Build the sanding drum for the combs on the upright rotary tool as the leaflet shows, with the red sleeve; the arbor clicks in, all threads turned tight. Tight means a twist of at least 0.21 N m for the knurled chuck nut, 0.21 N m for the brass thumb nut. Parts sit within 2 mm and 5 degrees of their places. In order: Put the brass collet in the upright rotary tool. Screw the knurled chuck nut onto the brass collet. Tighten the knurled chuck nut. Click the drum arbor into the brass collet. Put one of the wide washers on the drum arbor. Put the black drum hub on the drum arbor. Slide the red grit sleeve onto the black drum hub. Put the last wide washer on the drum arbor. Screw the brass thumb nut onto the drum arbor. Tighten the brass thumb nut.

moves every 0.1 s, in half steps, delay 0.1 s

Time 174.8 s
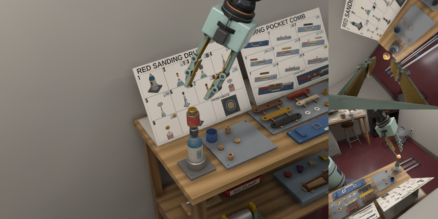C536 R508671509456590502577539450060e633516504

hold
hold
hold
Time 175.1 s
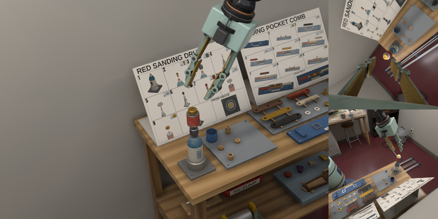C536 R508671509456590502577539450060e633516504

done
